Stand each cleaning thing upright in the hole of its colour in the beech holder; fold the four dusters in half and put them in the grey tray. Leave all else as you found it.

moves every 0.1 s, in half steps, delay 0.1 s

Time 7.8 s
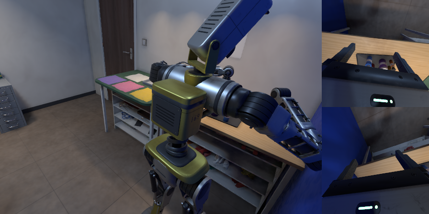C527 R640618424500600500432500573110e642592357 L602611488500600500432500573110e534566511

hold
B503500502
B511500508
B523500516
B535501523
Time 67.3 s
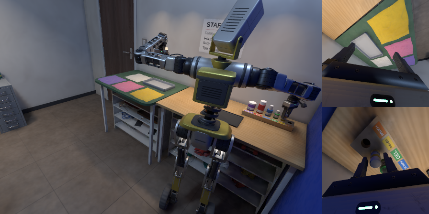C527 R744640516500600500408500461046e706568457 L502577608497595531400500492110e469552534

R500434500
R500434500
R500450500
R501476498
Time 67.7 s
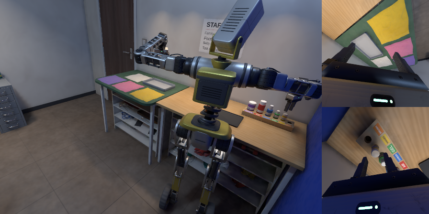C527 R744626517500600500408500461046e707564455 L502577608497595531400500492110e469552534

R500496500
hold
hold
hold
R479498505
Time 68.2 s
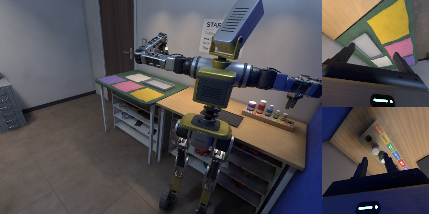C527 R744624516500600500408500461046e707564455 L502577608497595531400500492110e469552534

R454496510500500500503
R432492514
R418490517500500500504
R412490520e501494491
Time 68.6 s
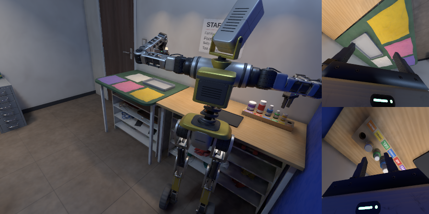C527 R732623519500600500408500461051e707564451 L502577608497595531400500492110e469552534

R412492520e501496496
R412492520e501496503
R410494518
R408498517
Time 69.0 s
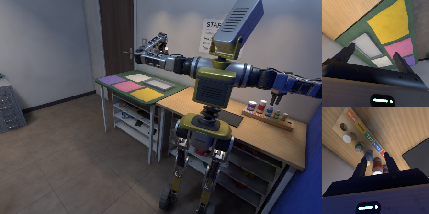C527 R713621523500600500408500461051e707563452 L502577608497595531400500492110e469552534

R410502518
R410506518
R410508518
R408508517
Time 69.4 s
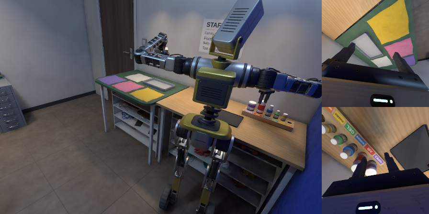C527 R693622527500600500408500461051e706565458 L502577608497595531400500492110e469552534

R409508516
R411508517
R410508518e486512549
R410510518e483510554
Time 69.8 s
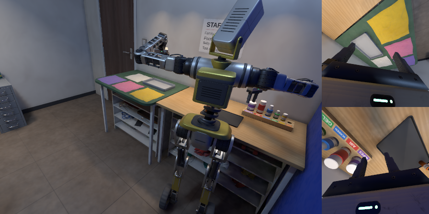C527 R673624531500600500408500461051e703569468 L502577608497595531400500492110e469552534

R411508517
R409508516
R409510516
R410508518
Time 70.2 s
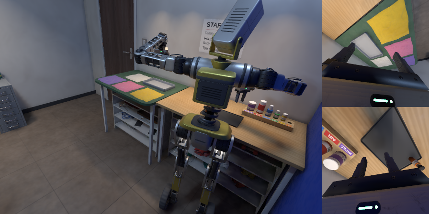C527 R653626535500600500408500461051e697572481 L502577608497595531400500492110e469552534

R410508518
R411510517
R411510517
R409508516
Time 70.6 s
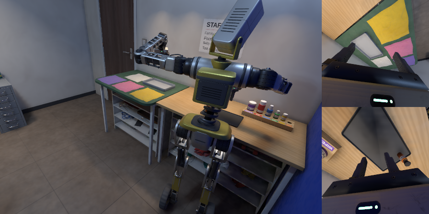C527 R633628539500600500408500461051e687577494 L502577608497595531400500492110e469552534

R408508517e440508556
R411508517
R414512516
R431536513
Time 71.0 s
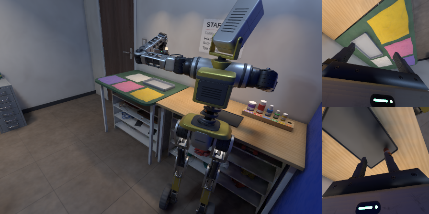C527 R614629543500600500408500461051e673579506 L502577608497595531400500492110e469552534

R453560509
R475570505
R492568502
R500554500
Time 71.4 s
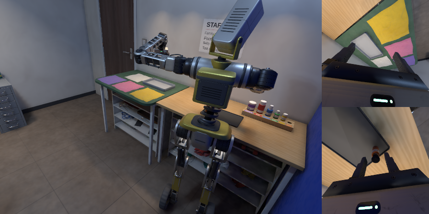C527 R605642545500600499408500461051e666586507 L502577608497595531400500492110e469552534

R503536499
R502518501
hold
hold
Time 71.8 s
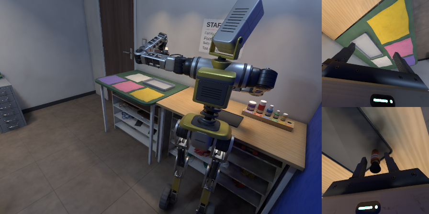C527 R605649545500600500408500461051e665588506 L502577608497595531400500492110e469552534

R498498499500500500496
hold
R500500500500500500496
hold
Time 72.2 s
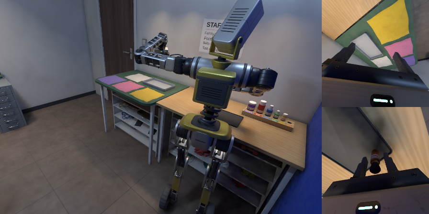C527 R605649545500600500408500461044e665588506 L502577608497595531400500492110e469552534

R500500500500500500496
hold
R500500500500500500496
hold
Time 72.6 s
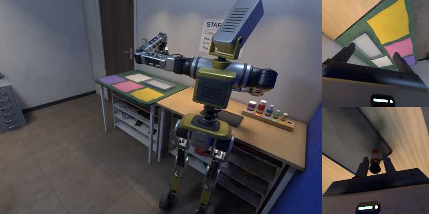C527 R605649545500600500408500461035e665588506 L502577608497595531400500492110e469552534

R500500500500500500496
hold
R500500500500500500496
hold
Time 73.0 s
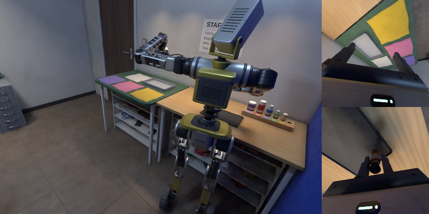C527 R605649545500600500408500461027e665588506 L502577608497595531400500492110e469552534

R500500500500500500496
hold
R500500500500500500496
hold
R500500500500500500496
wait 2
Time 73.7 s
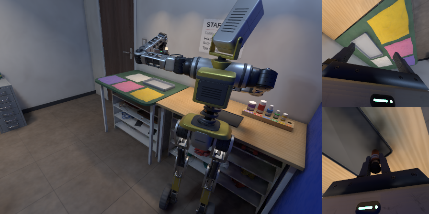C527 R605649545500600500408500461024e665588506 L502577608497595531400500492110e469552534

R500478500
R503454499
R515434496e523464506
R532428493
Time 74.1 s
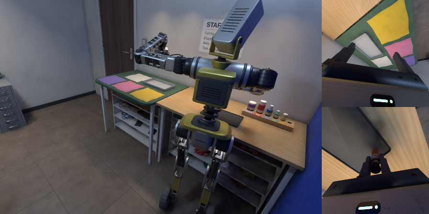C527 R606640544500600500408500461024e668584507 L502577608497595531400500492110e469552534

R557448488
R581472485
R589486483
R590488482
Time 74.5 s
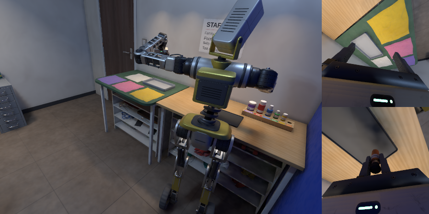C527 R622632541500600500408500461024e681579500 L502577608497595531400500492110e469552534

R591490480
R590490482
R590490482
R590490482
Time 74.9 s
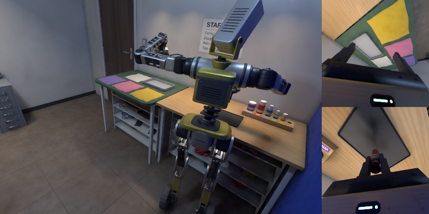C527 R641630537500600500408500461024e693576486 L502577608497595531400500492110e469552534

R592488483
R592488483e537474438
R590490482e533470440
R590490482e528480437
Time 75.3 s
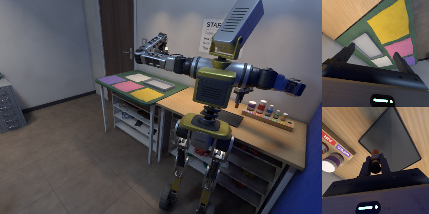C527 R661627533500600500408500461024e701570473 L502577608497595531400500492110e469552534

R591490480e522486440
R591490480e518480445
R590490482
R592488483501502498500
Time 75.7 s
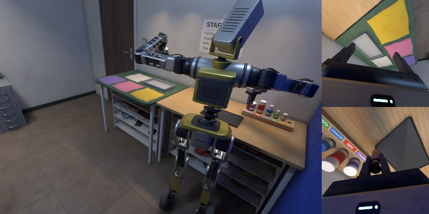C527 R681625528500600500408500461024e705566460 L502577608497595531400500492110e469552534

R590488482
R590490482
R590490482
R590490482
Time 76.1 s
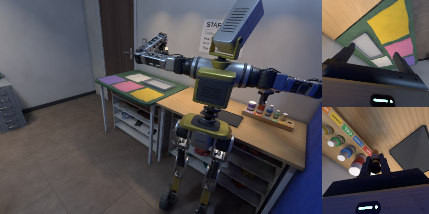C527 R701623524500600500408500461024e707564452 L502577608497595531400500492110e469552534

R590488482
R591488480
R590492479
R591494477
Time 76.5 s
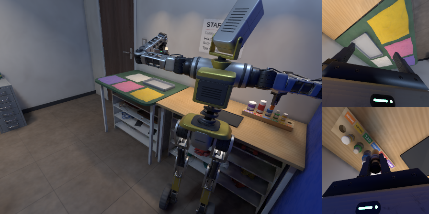C527 R721620519500600500408500461024e707562449 L502577608497595531400500492110e469552534

R588496473
R588500470e502490504
R587502468
R584504470
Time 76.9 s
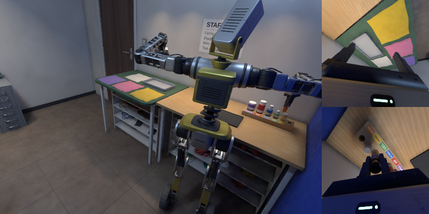C527 R741620513500600500408500462024e707561449 L502577608497595531400500492110e469552534

R569526477
R550552483
R526566491
R507566497
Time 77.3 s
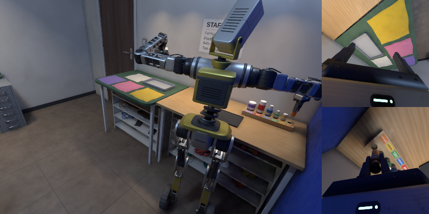C527 R752630509500600500408500461024e707565453 L502577608497595531400500492110e469552534

R500554500
R500538500
R499520502
hold
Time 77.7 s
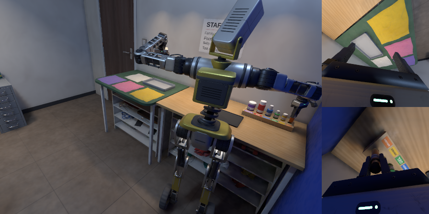C527 R752638509500600500408500461024e706568455 L502577608497595531400500492110e469552534

hold
hold
R500502500
R501506503
R499508504
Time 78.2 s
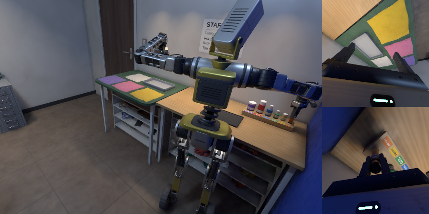C527 R752639509500600500408501461024e706568455 L502577608497595531400500492110e469552534

R501510503
R500512500
R500512500
R500510500
